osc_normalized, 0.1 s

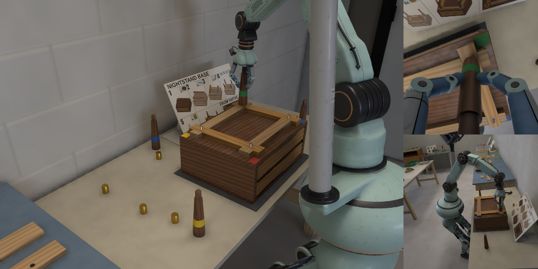R 514 -82 269, 1 2 -100, -54 -84 -2, 22, tips 0 -19 145, 16 9 145, -18 10 145. Base. Camera -499 819 752, 73 -50 -47, -57 -82 -1

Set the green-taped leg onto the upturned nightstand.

[0.000, -0.004, 0.000, -0.001, -0.002, -0.359, 0.63, 0.000, 0.000, 0.000, 0.000, 0.000, 0.000, 0.000, 0.000, 0.000, 0.000, 0.000, 0.000]
